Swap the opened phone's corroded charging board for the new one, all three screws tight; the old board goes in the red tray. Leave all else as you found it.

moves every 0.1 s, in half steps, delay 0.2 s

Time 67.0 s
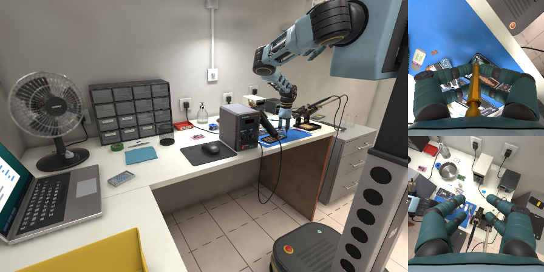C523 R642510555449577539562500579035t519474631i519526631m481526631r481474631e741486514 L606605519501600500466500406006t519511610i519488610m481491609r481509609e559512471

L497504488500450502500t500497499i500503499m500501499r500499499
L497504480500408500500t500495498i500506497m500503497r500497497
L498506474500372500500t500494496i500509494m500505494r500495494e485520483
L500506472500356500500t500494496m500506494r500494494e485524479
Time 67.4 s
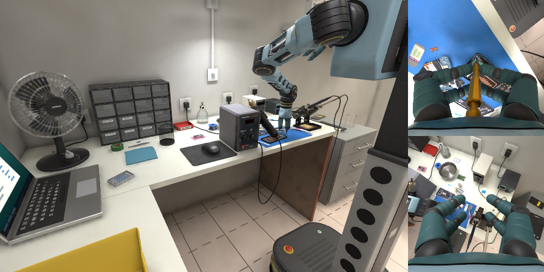C523 R642510555449577539562500579035t519474631i519526631m481526631r481474631e741486514 L605605518500600500485500401006t519511609i519489609m481493609r481507609e559512471

L504504474500350502500i500509494e491526481
L510504475500348502500m500505497r500495497
L515504479500348502500m500505497r500495497
L519504481500348500500
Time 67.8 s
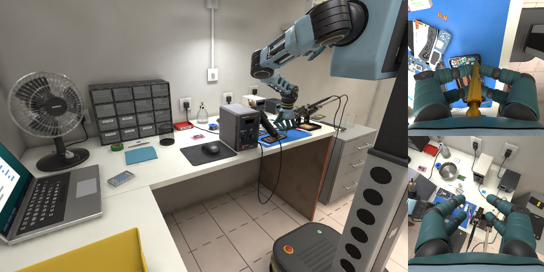C523 R642510555449577539562500579035t519474631i519526631m481526631r481474631e741485514 L606605514500600500560500420004t519510609i519489609m481494607r481506607e556515468

L521504485500348500500
L521504491500348500500
L522504497498348500500
L522504501498348500500
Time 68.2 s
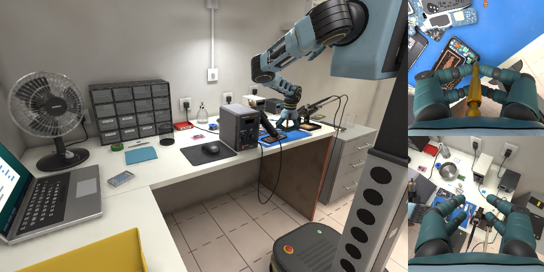C523 R642510555449577539562500579035t519474631i519526631m481526631r481474631e741485514 L609605512500600500599500490004t519510609i519490609m481494607r481506607e557519466

L522504505500346500500
L519504509500346500500
L517504513500346500500
L513504517500348500500
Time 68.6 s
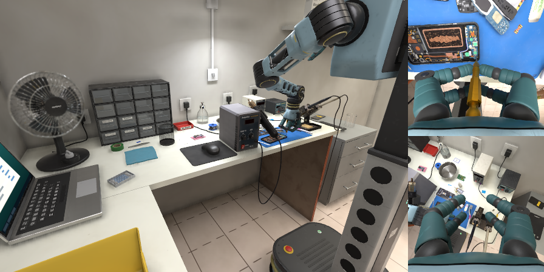C523 R642510555449577539562500579035t519474631i519526631m481526631r481474631e741485514 L613605513500600500575500567004t519510609i519490609m481494607r481506607e560524464

L507506520500348500500
L501506522500348500500
L497504520500348500500
L493504520500348500500
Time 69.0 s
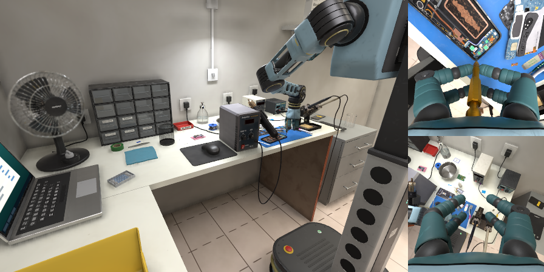C523 R642510555449577539562500579035t519474631i519526631m481526631r481474631e741485514 L615605516500600500502500600004t519510609i519490609m481494607r481506607e565528463

L487504519500346500500
L483504517500346500500
L479504511500346500500
L476504508500348500500
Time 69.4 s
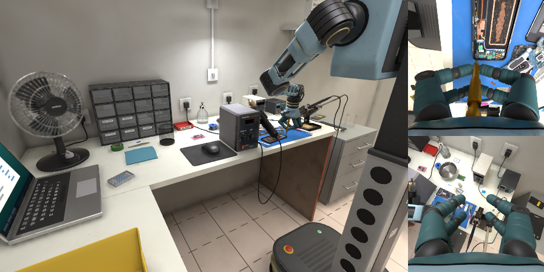C523 R642510555449577539562500579035t519474631i519526631m481526631r481474631e741485514 L614605520500600500435500576004t519510609i519490609m481494607r481506607e568530462

L476504504500348500500e512528475
L476504500502356500500
L480506497500394500500
L488504497500438500500
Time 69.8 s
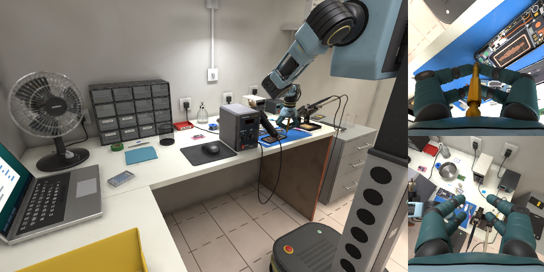C523 R642510555449577539562500579035t519474631i519526631m481526631r481474631e741486514 L610605522500600500400500494004t519510609i519490609m481494607r481506607e570534458

hold
hold
hold
hold
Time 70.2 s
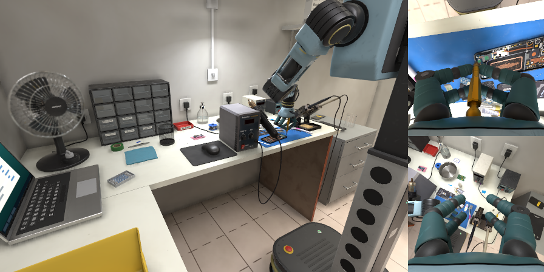C523 R642510555449577539562500579035t519474631i519526631m481526631r481474631e741486514 L609605521500600499405500468004t519510609i519490609m481494607r481506607e570536457

L500500498
hold
hold
hold
L500498498
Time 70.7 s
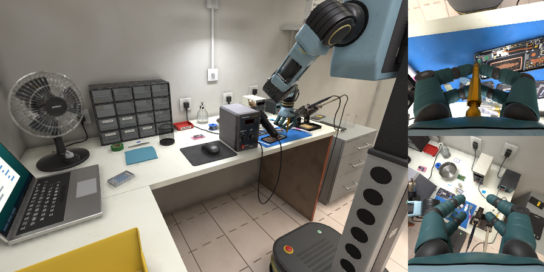C523 R642510555449577539562500579035t519474631i519526631m481526631r481474631e741486514 L609605522500600499405500467004t519510609i519490609m481494607r481506607e570536457

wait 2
Lm500504497r500496497
Lt500495497i500508494
L498502496t500498499i500504498m500501499r500499499
L498504496502502500500t500501500i500499500m500498500r500502500
L498506496t500503500i500497500m500496500r500504500
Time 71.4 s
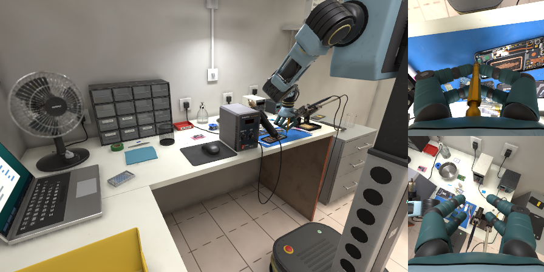C523 R642510555449577539562500579035t519474631i519526631m481526631r481474631e741486514 L609605522500600499405500467005t519510609i519490609m481494607r481506607e570536457

L500506496500504500500t500504500i500495500m500494500r500506500
L504506498500536500500
L512506497500580500500i500498499m500495500r500505500
L518504497502620500500m500496501r500504501
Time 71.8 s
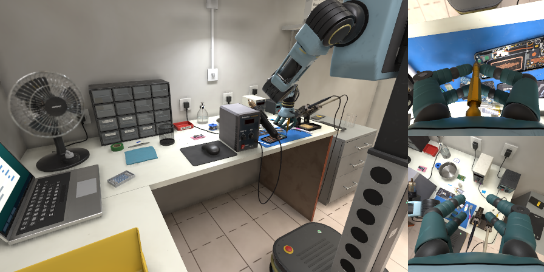C523 R642510555449577539562500579035t519474631i519526631m481526631r481474631e741486514 L609605521500600500405500469011t519514609i519486610m481490607r481510607e570536457

L522504493502640500500
L519504489502648500500i500501500
L519504483500652500500m500500501r500500501
L515506479500652500500
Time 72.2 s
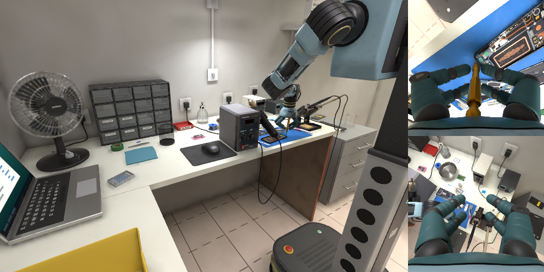C523 R642510555449577539562500579035t519474631i519526631m481526631r481474631e741486514 L611605521500600500402500519014t519515609i519485609m481486608r481514608e569533459

L511506477500654500500
L506504474500652500500
L502504472500652500500
L496504472500652500500
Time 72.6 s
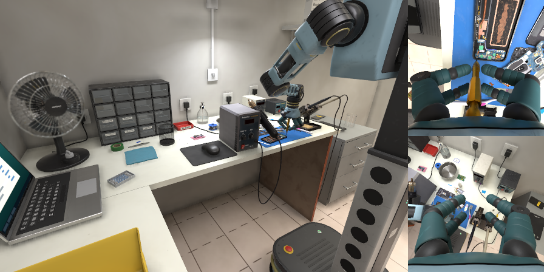C523 R642510555449577539562500579035t519474631i519526631m481526631r481474631e741486514 L615605519500600500457500590013t519515609i519486609m481486609r481514609e567529462

L492506472500652500500
L486506475498654498500
L482504477498654500500
L479504481498652500500
